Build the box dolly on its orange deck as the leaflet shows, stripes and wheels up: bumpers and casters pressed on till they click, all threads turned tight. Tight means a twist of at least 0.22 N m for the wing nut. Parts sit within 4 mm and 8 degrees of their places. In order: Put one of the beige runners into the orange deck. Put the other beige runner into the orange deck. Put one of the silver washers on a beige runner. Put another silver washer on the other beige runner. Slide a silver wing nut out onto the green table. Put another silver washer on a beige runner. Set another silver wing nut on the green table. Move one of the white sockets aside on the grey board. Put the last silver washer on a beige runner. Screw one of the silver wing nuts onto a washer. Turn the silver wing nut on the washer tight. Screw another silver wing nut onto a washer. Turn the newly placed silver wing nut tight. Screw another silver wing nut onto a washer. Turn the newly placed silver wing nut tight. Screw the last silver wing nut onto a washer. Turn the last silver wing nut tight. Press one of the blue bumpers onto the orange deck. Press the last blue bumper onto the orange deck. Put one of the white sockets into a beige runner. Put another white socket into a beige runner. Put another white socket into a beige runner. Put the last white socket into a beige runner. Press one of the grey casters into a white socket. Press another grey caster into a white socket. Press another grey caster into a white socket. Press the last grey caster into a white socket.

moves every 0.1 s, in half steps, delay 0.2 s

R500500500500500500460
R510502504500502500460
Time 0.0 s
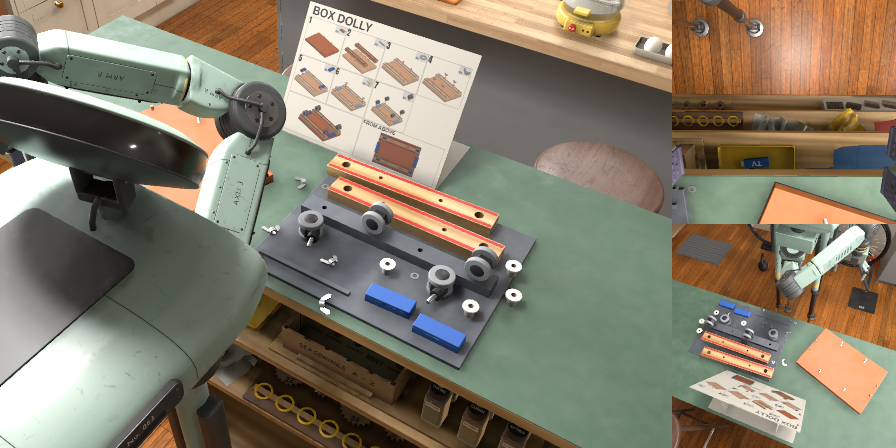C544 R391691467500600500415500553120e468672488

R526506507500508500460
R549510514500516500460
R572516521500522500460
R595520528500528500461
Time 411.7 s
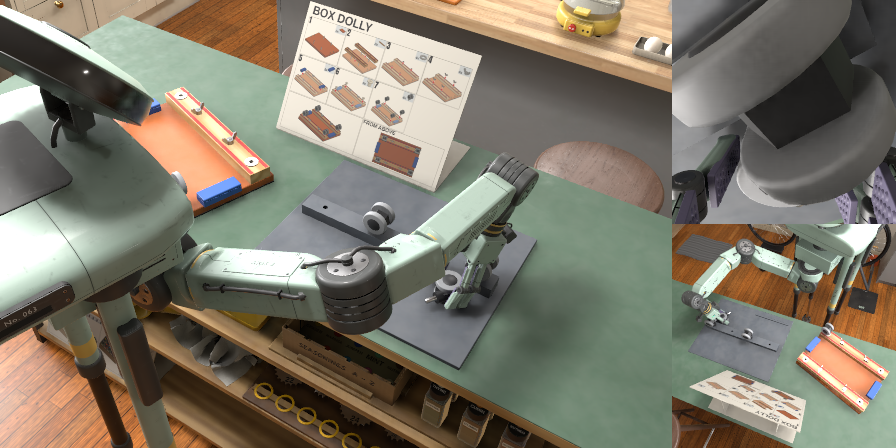C544 R556747463469594486542500409055e510688409

hold
hold
hold
hold
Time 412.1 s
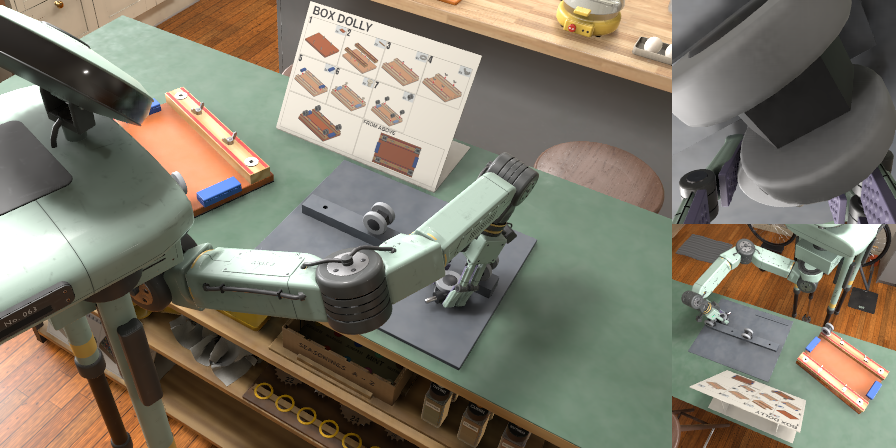C544 R556747463469594486542500409049e510688409

R500484500
R499464502
R492432506500494497500
R481406513501488496500
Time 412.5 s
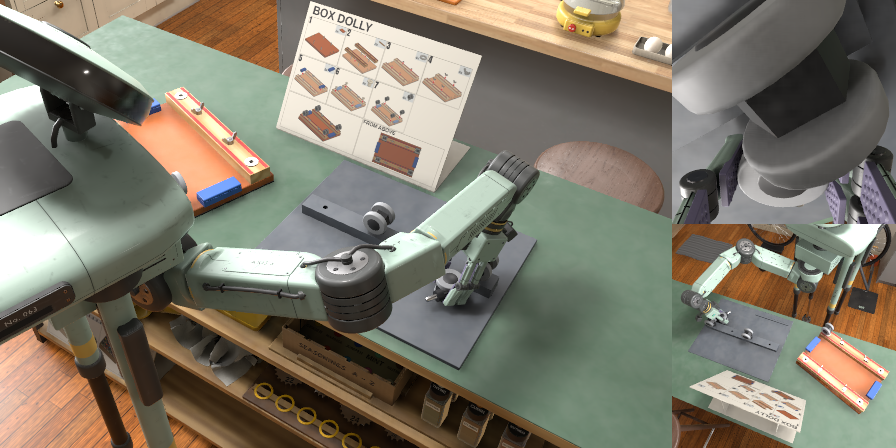C544 R556745463469594486542500409049e510687409

R458400527505476491500
R433410543511464488500
R413438557513454485500e477482475
R399464566517446483500e487506470
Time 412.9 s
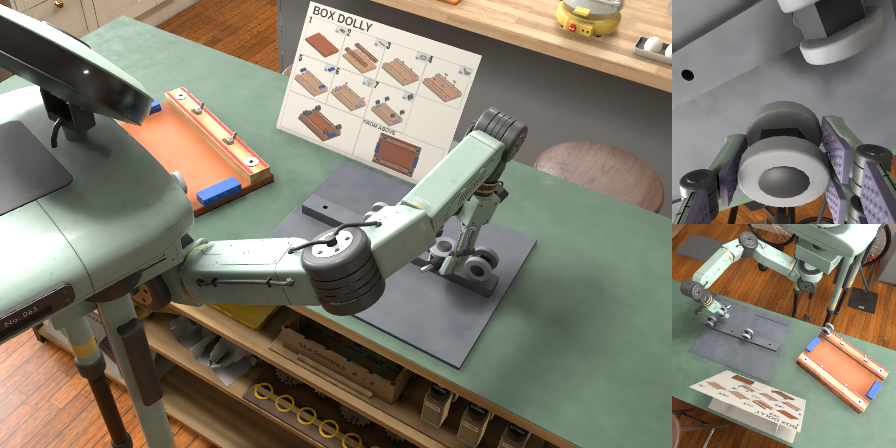C544 R550726467476596485554500416049e506678410

R394486569520442483500
R393498571523442486500
R391504572525440490500
R388504572528440493500
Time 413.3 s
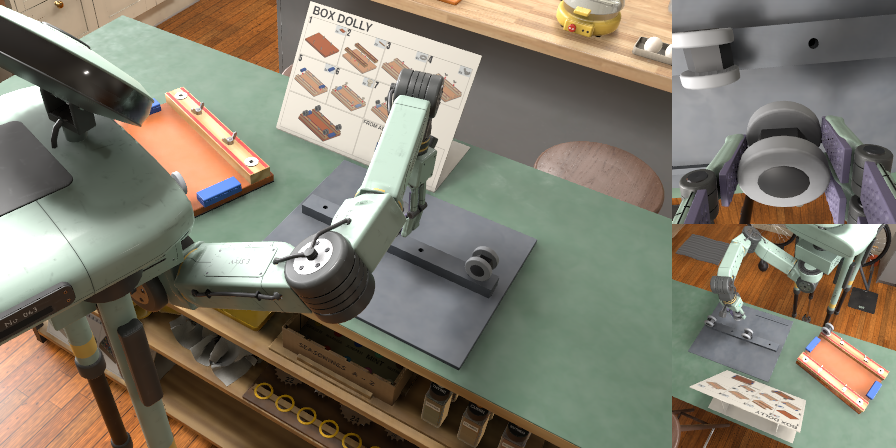C544 R528719481495600491583499444049e501676404

R387504574529440494500
R390504571528442498500
R387504574530440502500
R391504572530440505500
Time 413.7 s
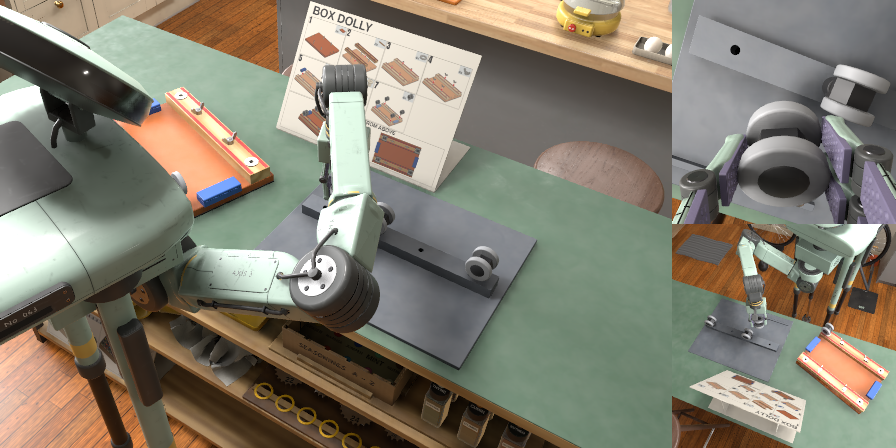C544 R504720497503599511599499486049e503680403

R388502572529440507500
R386502573529440509500e539542561
R386502573528442514500e534534567
R387502571525442517500
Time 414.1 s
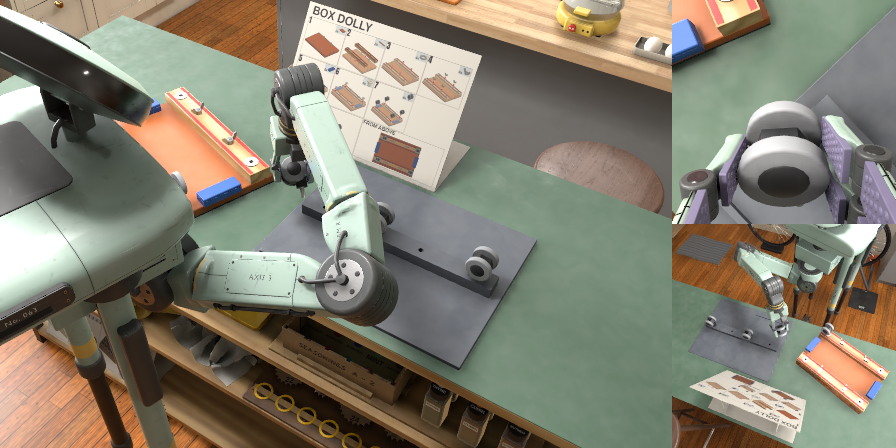C544 R480720513491595530595500530049e511689411

R386502573524440518500
R387502571523440520500
R384502571521440524500
R387502568517442526500
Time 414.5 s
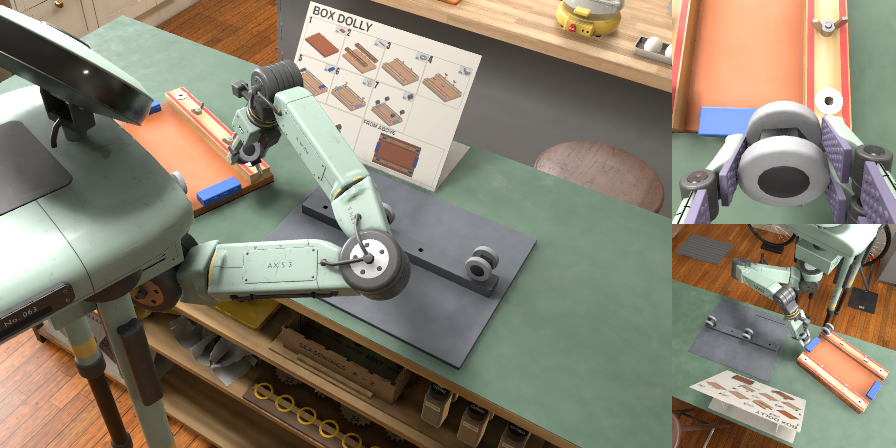C544 R456721528466587536573500568049e518697429

R387502568514442526500
R385502570513442527500
R387504568509442529500
R388504567506442529500
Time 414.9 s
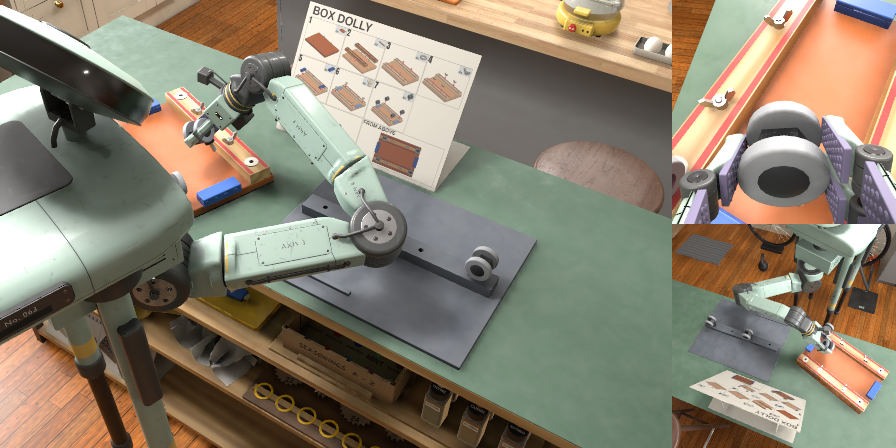C544 R432721543437574524536501593049e521710458

R385502567503440530500
R384504568499442528500
R389504565495444527500
R389504562493442526500
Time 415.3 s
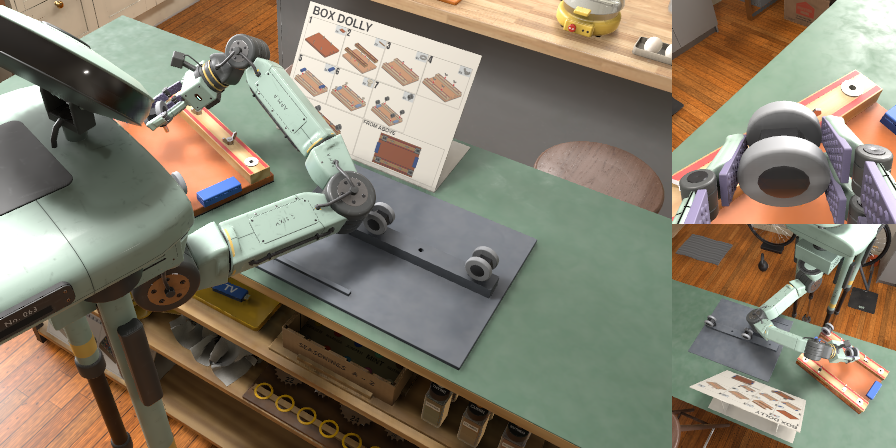C544 R407721558419558493492501600049e508723492

R399502558493448523500
R410502551493456520500
R430502540492466515500
R455502527494478510500
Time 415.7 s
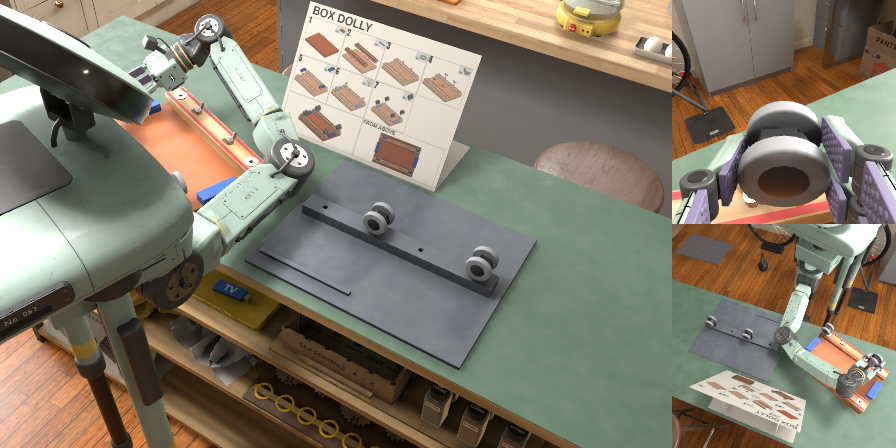C544 R385721572420540456452500588049e479727521

R477500514496488505500
hold
hold
hold
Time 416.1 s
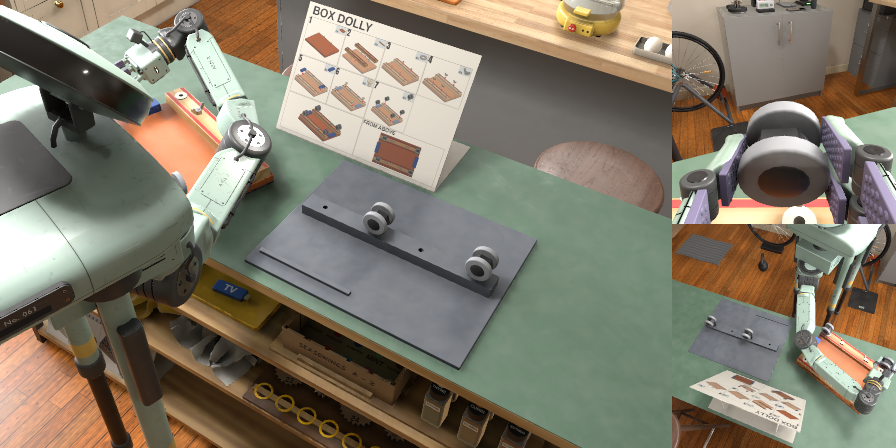C544 R377722577425533443439500579049e457724531

hold
hold
R500498500e508478499
Re515462498
Re517456496
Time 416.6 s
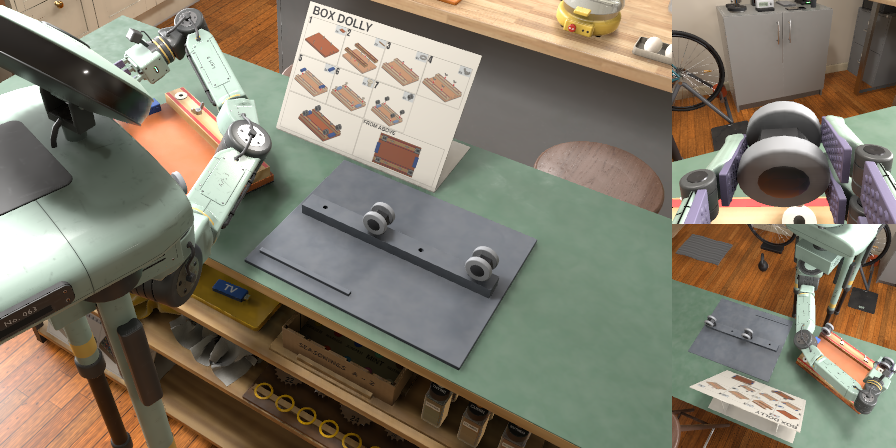C544 R377722577425534443439500580049e457724531

Re515452495
R500500500e510448495
Re504450495
Re500454497
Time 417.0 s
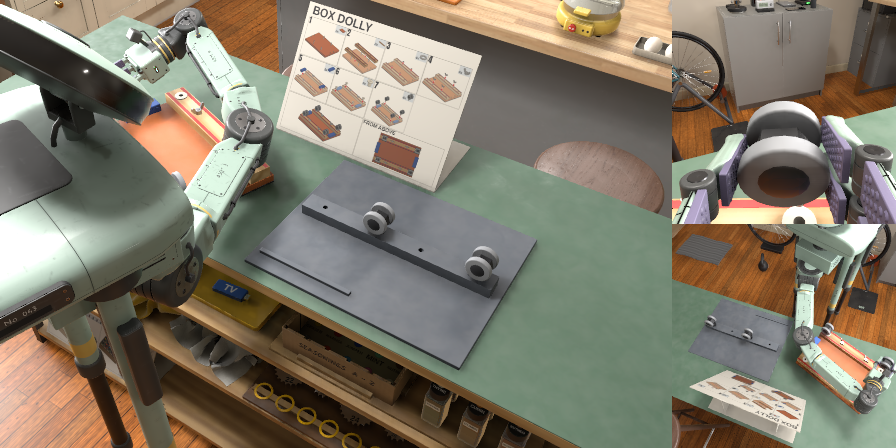C544 R377721576425533443439501580049e460714530

Re497450495
Re492448493
Re490452494
Re486454495
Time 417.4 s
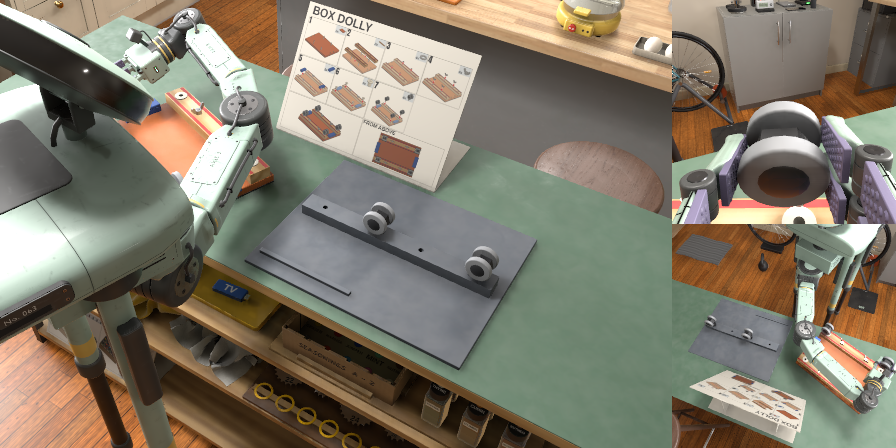C544 R377722576425533443439501580049e460704530

Re486464495
hold
hold
hold
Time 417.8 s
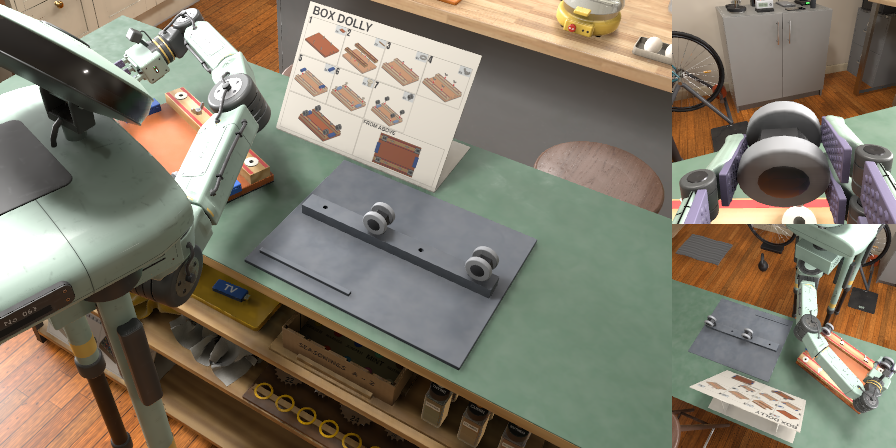C544 R377722576425533443440501580049e457694528

R500514500504500501500
R497528500
R497534500504500501500
R497530500
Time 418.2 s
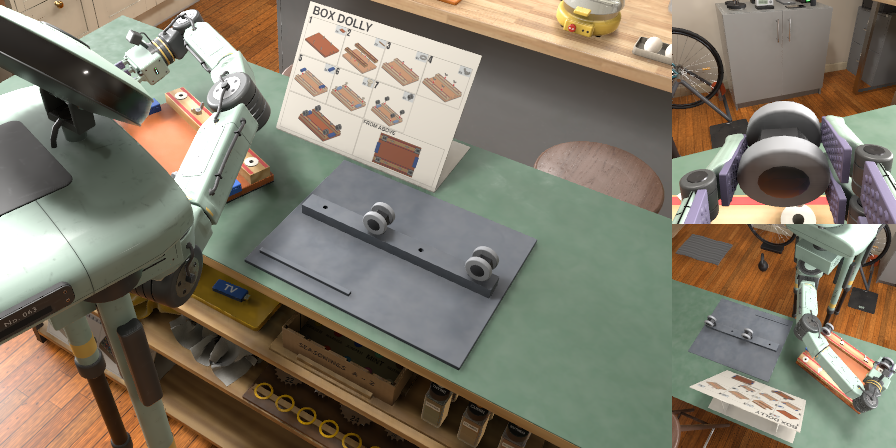C544 R377723576425534443439499580049e458694528

R500518500
R500510500
R500510500
R500512500
